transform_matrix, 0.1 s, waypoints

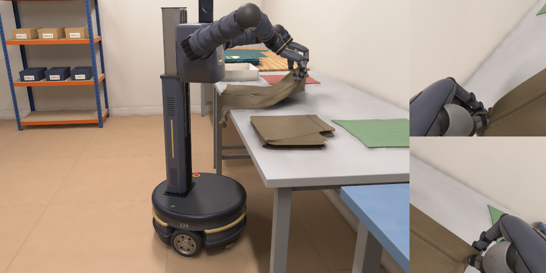R 498 -83 938, 17 -1 -98, 98 0 17, 0, tips 16 39 125, 21 49 125, 9 51 127, -12 46 121, -27 88 110. L 499 238 939, 18 0 -98, -98 0 -18, 0, tips 21 -41 125, 23 -54 127, 5 -45 125, -13 -47 121, -28 -49 109. Base. Camera 577 -1741 1230, -28 90 -33, 96 29 -1
right matrix: 0.000 0.985 0.173 0.498 1.000 0.001 -0.006 -0.083 -0.006 0.173 -0.985 0.938; gripper: 0.000; thumb: 0.016 0.039 0.125; index: 0.021 0.049 0.125; middle: 0.009 0.051 0.127; ring: -0.012 0.046 0.121; little: -0.027 0.088 0.110
left matrix: 0.003 -0.983 0.181 0.499 -1.000 -0.004 -0.003 0.238 0.004 -0.181 -0.983 0.939; gripper: 0.000; thumb: 0.021 -0.041 0.125; index: 0.023 -0.054 0.127; middle: 0.005 -0.045 0.125; ring: -0.013 -0.047 0.121; little: -0.028 -0.049 0.109
base: 0.000 0.000 0.000

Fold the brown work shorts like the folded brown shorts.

right matrix: 0.001 0.985 0.174 0.514 1.000 0.000 -0.005 -0.083 -0.005 0.174 -0.985 0.928; thumb: 0.019 0.072 0.109; index: 0.019 0.030 0.116; middle: 0.005 0.038 0.120; ring: -0.012 0.048 0.122; little: -0.027 0.089 0.110
left matrix: -0.008 -0.983 0.182 0.515 -1.000 0.007 -0.006 0.237 0.004 -0.182 -0.983 0.929; thumb: 0.019 -0.074 0.109; index: 0.020 -0.034 0.118; middle: 0.005 -0.038 0.121
